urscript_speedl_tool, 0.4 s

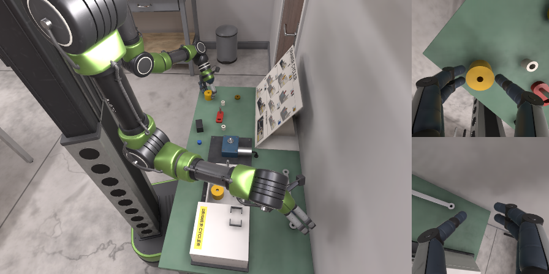R 211 705 275, 59 78 -22, 28 -45 -85, 48, tips 0 -33 145, 12 32 147, -12 32 147. L -54 871 1042, 0 100 0, 58 0 -81, 53, tips 0 35 146, 12 -35 147, -12 -35 147. Base. Camera 901, -6 76 64, 100 8 0

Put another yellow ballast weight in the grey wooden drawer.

speedl(in_tool([-0.001, 0.000, -0.001, 0.00, 0.00, 0.00]), a=5) # right
rq_move(157) # right
set_thumb([0.000, 0.000, 0.000]) # right
set_index([0.000, 0.000, 0.000]) # right
set_middle([0.000, 0.000, 0.000]) # right
speedl(in_tool([0.000, 0.000, 0.000, 0.00, 0.00, 0.00]), a=5) # left
rq_move(181) # left
set_thumb([0.000, -0.011, 0.000]) # left
set_index([0.000, 0.018, 0.000]) # left
set_middle([0.000, 0.018, 0.000]) # left
set_base([0.000, 0.000, 0.000])
